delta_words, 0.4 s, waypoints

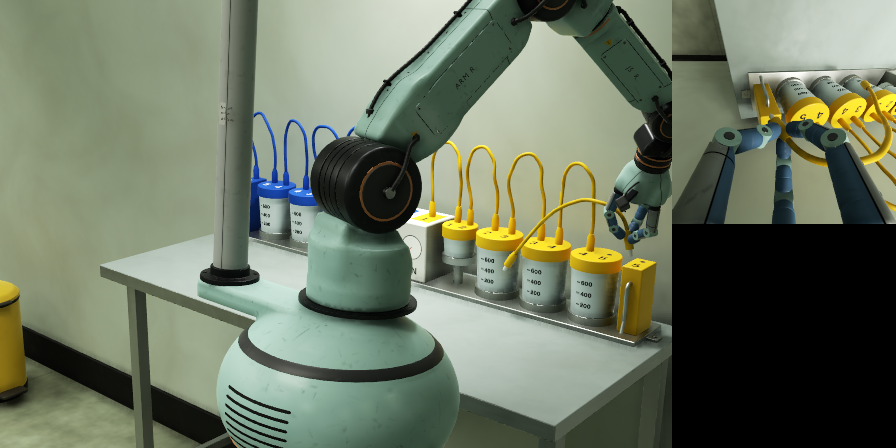R 522 462 1603, -5 92 40, -35 -39 85, 8, tips 0 -13 144, 11 5 146, -10 5 145. Base. Camera 676, 0 27 96, 100 0 0

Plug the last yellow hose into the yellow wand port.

R right 31 down 2 away 32 tipaway 6 ccw 14 tipleft 5 open 10t500520488i471484477m529484477 B500500500
